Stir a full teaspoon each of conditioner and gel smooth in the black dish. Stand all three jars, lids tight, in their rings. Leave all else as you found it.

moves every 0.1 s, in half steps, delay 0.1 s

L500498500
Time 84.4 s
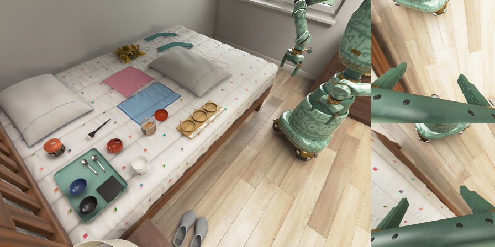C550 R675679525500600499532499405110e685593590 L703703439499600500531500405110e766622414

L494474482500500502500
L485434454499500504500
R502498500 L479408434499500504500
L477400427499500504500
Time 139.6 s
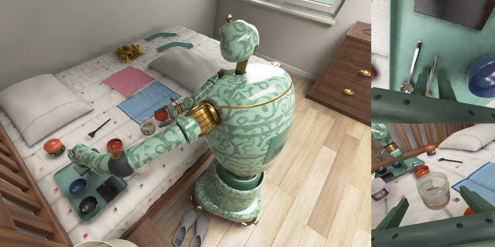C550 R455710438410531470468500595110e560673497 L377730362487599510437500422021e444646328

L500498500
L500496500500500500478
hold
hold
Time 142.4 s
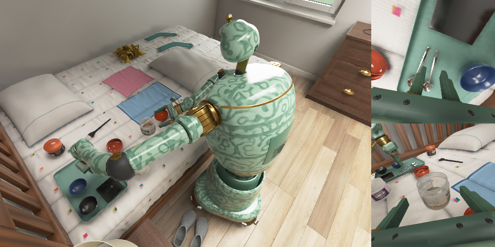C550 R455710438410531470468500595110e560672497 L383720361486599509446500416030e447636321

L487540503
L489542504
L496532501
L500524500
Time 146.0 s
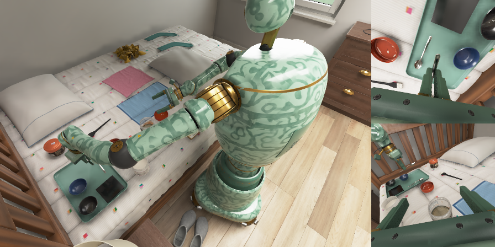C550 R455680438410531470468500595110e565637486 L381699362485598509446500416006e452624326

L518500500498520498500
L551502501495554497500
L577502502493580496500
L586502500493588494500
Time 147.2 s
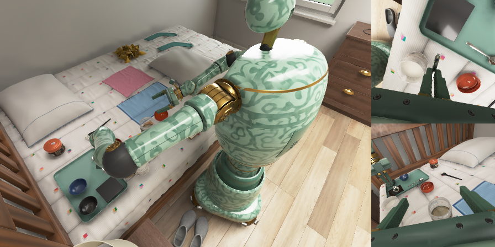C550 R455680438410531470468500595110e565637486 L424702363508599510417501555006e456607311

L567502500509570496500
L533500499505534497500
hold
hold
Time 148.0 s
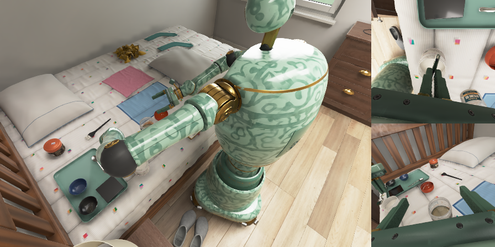C550 R455680438410531470468500595110e565637486 L434702362512599508445500583006e457603310

L471474482469502549500
L473472482466500552500
L474474486464500554500
L480476489463500556500
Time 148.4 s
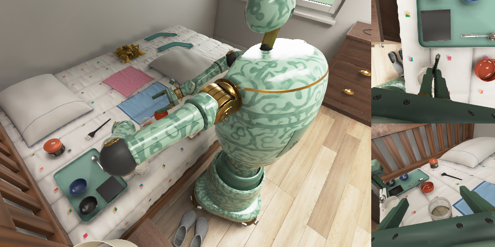C550 R455679438410531470468500595110e565637486 L428697358476596484445501584006e457603310

L487486495466500552500
L496504499472500545500
L503520505476500536500
L510532508481500531500
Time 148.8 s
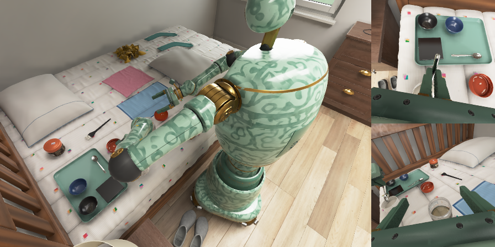C550 R455680438410531470468500595110e565637486 L427697358450580467445500583006e457616312

L514536509484500525500
L515534507488500518500
L513532507491502514500e513550523
L513532507491502512500
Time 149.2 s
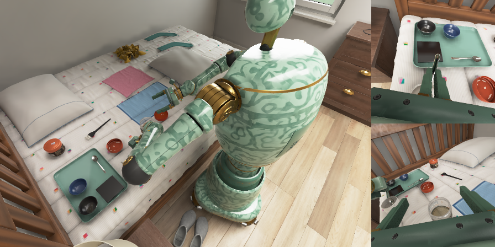C550 R455680438410531470468500595110e565637486 L429704360438567459445500583006e461633317

L511526506497500505500
L511522506506500491500
L511516506512500480500
L511514506515500479500
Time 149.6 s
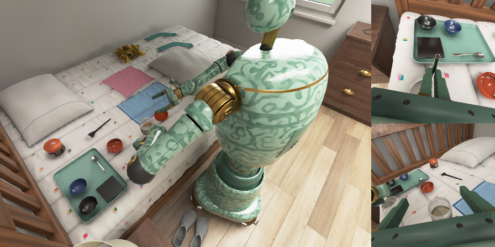C550 R455680438410531470468500595110e565637486 L431710361438567460445500583006e463639320

L504510501518500473500
L492504490525500460500
L481500484531498449500
L477502483537498441500
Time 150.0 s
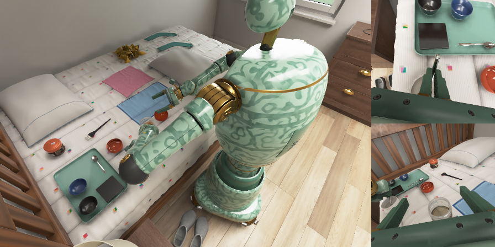C550 R455679438410531470468500595110e565637486 L430712360461588473445501583006e458624314

L479504485543500436500
L480504488545500436500
L480498489540498445500
L479484491531498462500
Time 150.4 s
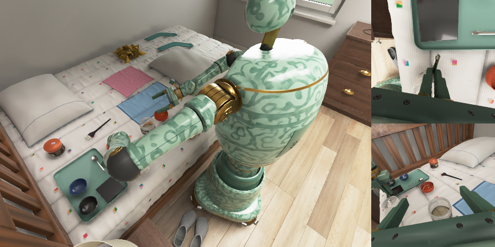C550 R455680438410531470468500595110e565637486 L426713357504600501445501584006e457612311

L485478495519500478500
hold
L500496500
hold
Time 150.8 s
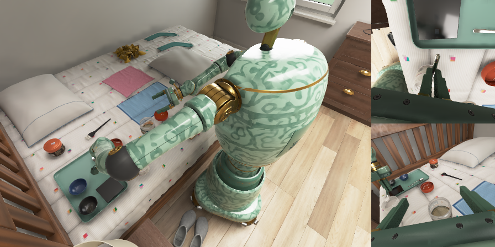C550 R455680438410531470468500595110e565637486 L424710356514598510445500584006e457611311

hold
hold
hold
hold
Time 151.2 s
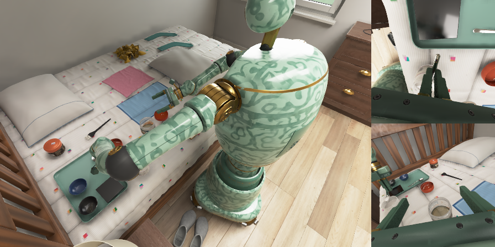C550 R455680438410531470468500595110e565637486 L424710357514599510445500584006e457611311

hold
R500496500 L500496500
Re496500509 Le496494499
Re492502517 Le494492501
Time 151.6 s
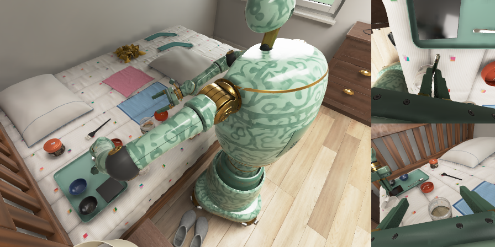C550 R455679438410531470468500595110e564636487 L424710357514599510445499584006e457611311

R502500500e489502520 L502498498500500498500e494492501
Re489500522 Le494490501
R500496500e487502524 Le493490505
Re484504525 Le492486507
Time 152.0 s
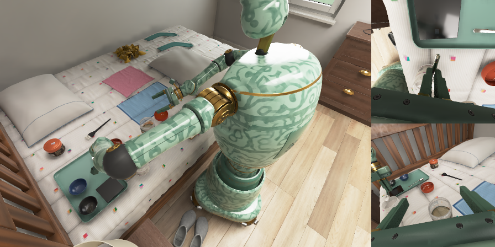C550 R455679438410531470468500595110e563637490 L424710356515598510445500584006e456610311

Re484504527 Le492484510
R500496500e484504527 L500496500e493484513
Re484506525 Le495484513
Re485508523 Le497486514
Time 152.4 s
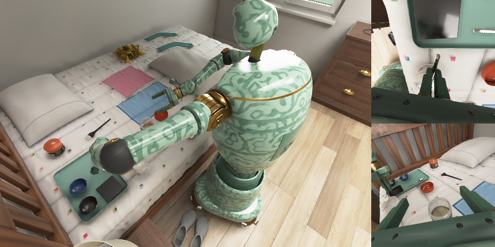C550 R455679438410531470468500595110e559638496 L424710356515598510445500584006e454607313

Re485508523 L500500500e499490514
Re483508523 Le501492515
R500498500e485508521 Le503492515
Re486508517 L500498500500498500500e505494513
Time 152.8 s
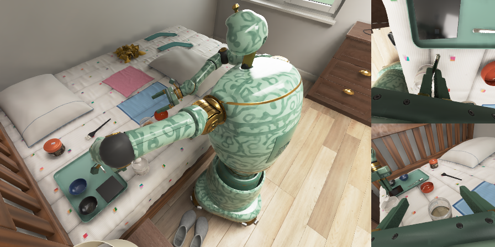C550 R455679438410531470468500595110e555640502 L424710357515598510445500584006e454604317

R500498500e489508514 Le506496511
R500500500e492508510 Le504500509
R500500500e492506509 L500500498e503500507
Re494504507 L502502498e503502505
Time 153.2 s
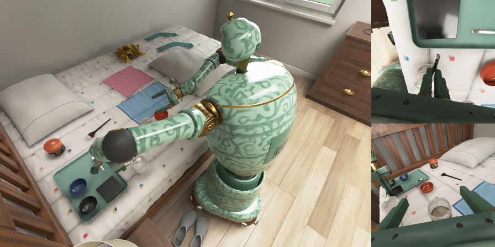C550 R455679438410531470468500595110e553642505 L424710357514598510445500583006e455603320

hold
hold
hold
hold
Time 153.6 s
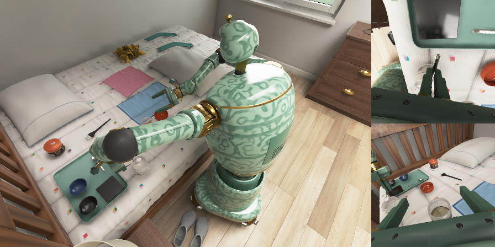C550 R455679438410531469468500595110e553642505 L424710357514598510445500583006e455603320

L500500500
hold
L490496481500494500500
L467492446500482500500
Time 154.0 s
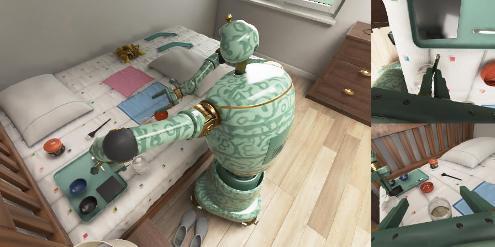C550 R455679438410531469468500595110e553642505 L423710355514598510443500582006e455603319

L448490417500472500500
L441492412500468502500
L439494413498466502500
L437498415493462503500e496530489
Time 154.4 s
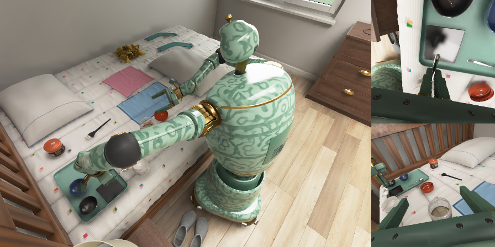C550 R455679438410531469468500595110e553642505 L413709340512598513428500570006e457605317

L436500419493460503500e494540489
L435502422493458505500e492544490
L436504427493458505500e489548496
L436502427493458505500e484556499
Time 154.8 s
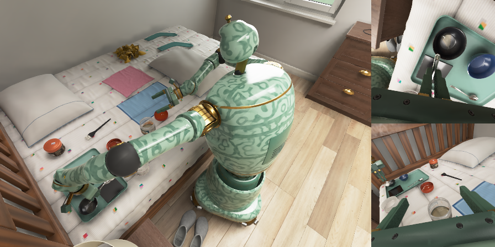C550 R455679438410531470468500595110e553642505 L399709323507599512411501546006e456613314

L443502430489462504500
L453496433482470506500
L464492437472482508500
L476486440463492510500
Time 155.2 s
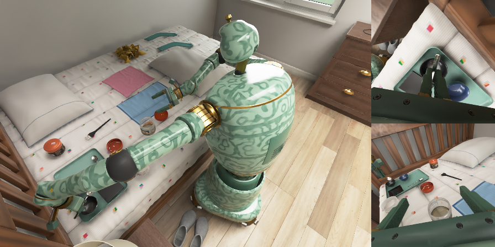C550 R455679438410531470468500595110e553642505 L387708307501600500402501522006e452624316

L487488454465498509500
L495492476480500506500
hold
hold
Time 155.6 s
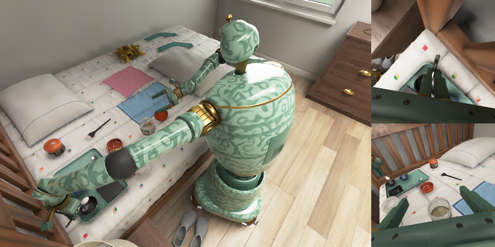C550 R455679438410531470468500595110e553642505 L385707301497599485402500520006e452622316

hold
hold
hold
L502500500
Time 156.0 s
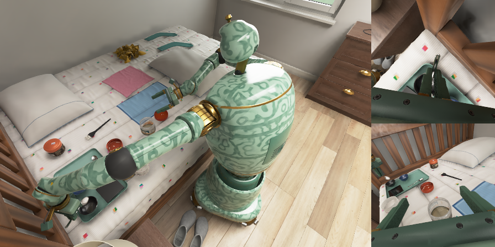C550 R455679438410531469468500595110e553642505 L385707301497599485402500520006e452621316

hold
hold
hold
hold
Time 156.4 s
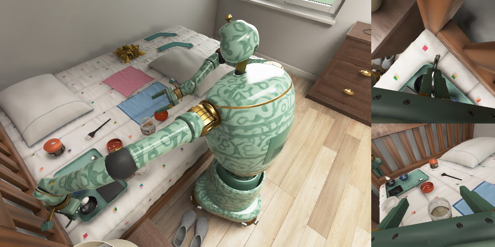C550 R455679438410531469468500595110e553642505 L385707301497599485402500520006e452621316

hold
hold
L502498498496500501500
L503490497477500503500
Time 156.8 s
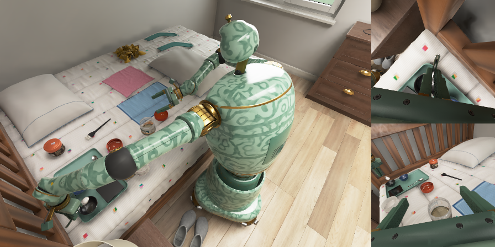C550 R455679438410531469468500595110e553642505 L385707301497599484402500520006e452621316

L501482496455500509500
L500480502446500511500
L501484506444500512500
L502488509444500512500
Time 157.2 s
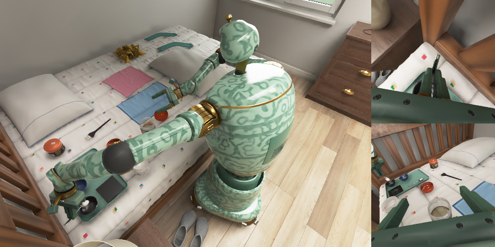C550 R455679438410531470468500595110e553642505 L386704301490586450402501520006e451616319

L503490513442502512500
L503494515442500512500
L502498517446500513500
L504506511461500510500
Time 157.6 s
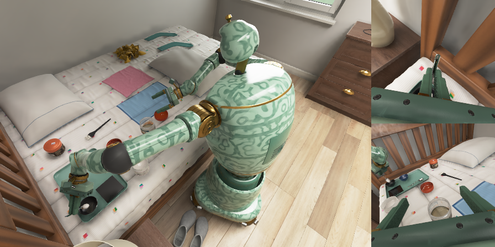C550 R455679438410531470468500595110e553642505 L386703304484562423402500520006e448623321

L505512505476500505500
L504518501489500502500
L502518498
L500512498
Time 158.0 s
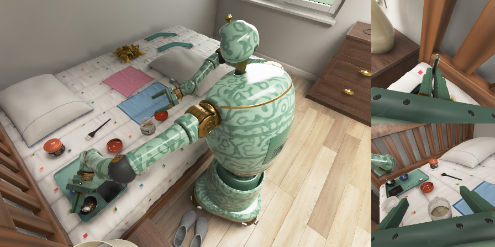C550 R455679438410531469468500595110e553642505 L386705305482549415402500520006e448639320

hold
L502500498
L502500498502500498500
L501504494513500497500
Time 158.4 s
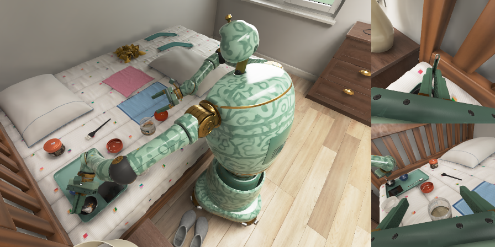C550 R455679438410531469468500595110e553642505 L386707305482549415402500521006e448640320

L500508492528498494500
L499510494534500493500
L497512495534500493500
L491514496530500494500
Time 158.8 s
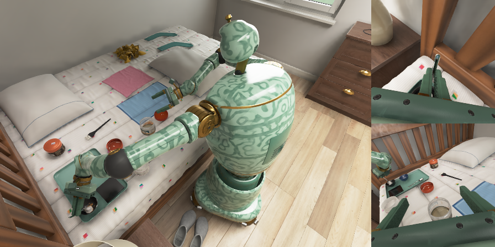C550 R455679438410531469468500595110e553642505 L386709303484565425402500521006e447631321

L486514499521500496500
L492504500500500500500
L500490500481500504500
L509484498474500507500
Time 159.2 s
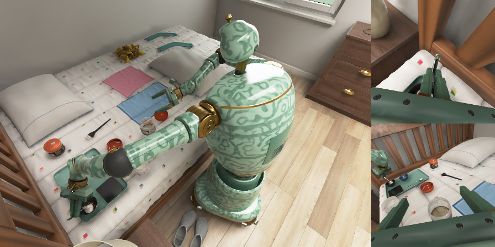C550 R455679438410531470468500595110e553642505 L384711303486571431402501520006e447629321

L513486497478500506500
L517496496496500501500
L517506496513500497500
L513512497524500495500
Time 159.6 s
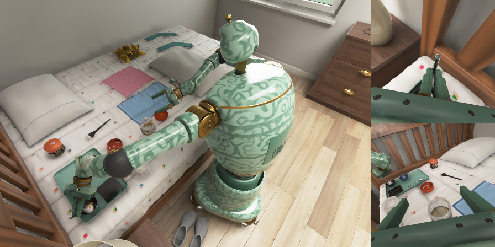C550 R455679438410531469468500595110e553642505 L387709302484564425402500521006e447630321

L504514499528498494500
L494510507519500496500
L487502512509500498500
L482498506502500500500
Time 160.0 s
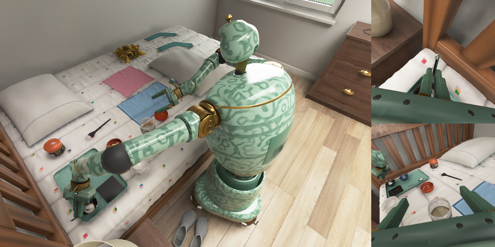C550 R455679438410531469468500595110e553642505 L387712303487575435402500521006e447624321

L482496496498500502500
L491492494485500503500
L500486498474500505500
L506484499474500507500
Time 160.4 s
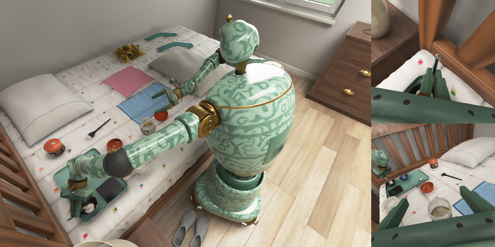C550 R455679438410531470468500595110e553642505 L384710303486569429402501520006e447631321

L513486497480500506500
L519496496496500501500
L517506496511500498500
L511512496524500495500
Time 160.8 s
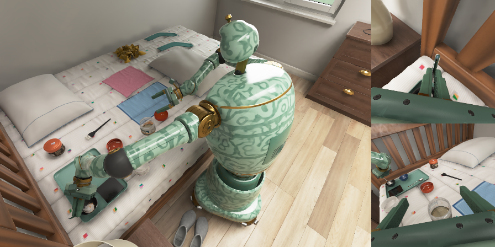C550 R455679438410531469468500595110e553642505 L387709302484564425402500520006e447630321

L504514499528500494500
L495508505519500496500
L487502512509500498500
L482500506
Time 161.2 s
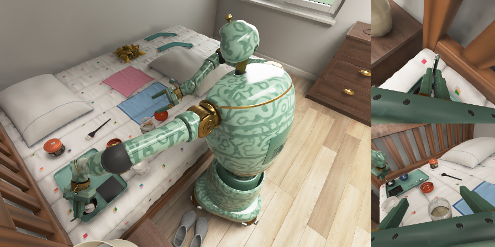C550 R455679438410531469468500595110e553642505 L387712303487575435402500520006e447624322

L482496498498500502500
L491490496485500505500
L500484498476500507500
L509484498474500507500
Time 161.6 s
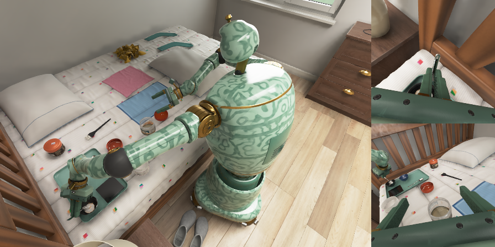C550 R455679438410531470468500595110e553642505 L384711303486571431402500520006e447629321

L513486497479500504500
L517496496496500501500
L518506494513500497500
L511512496524500495500
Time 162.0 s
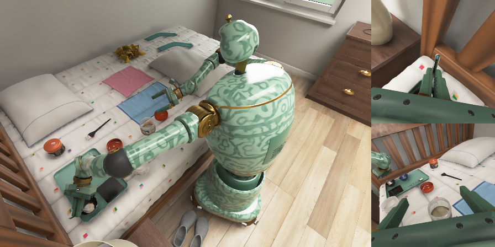C550 R455679438410531469468500595110e553642505 L387710302484565426402500520006e447627321

L504514501528502494500
L494510507519502496500
L487502512509502498500
L482500506502502500500
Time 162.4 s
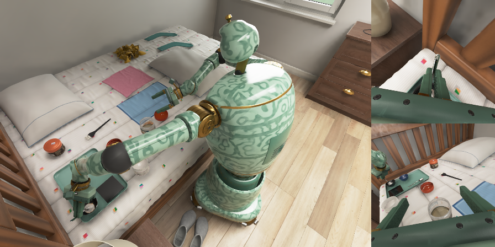C550 R455679438410531469468500595110e553642505 L387712303486575435402500521006e447624322

L480496498496502501500
L489490496485502503500
L497484497476502507500
L500486500482502506500
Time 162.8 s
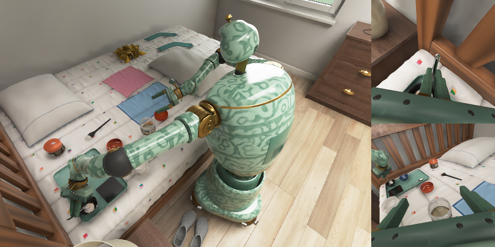C550 R455679438410531470468500595110e553642505 L384711303484571431403500523006e447629321

hold
hold
hold
L509494498491500502500
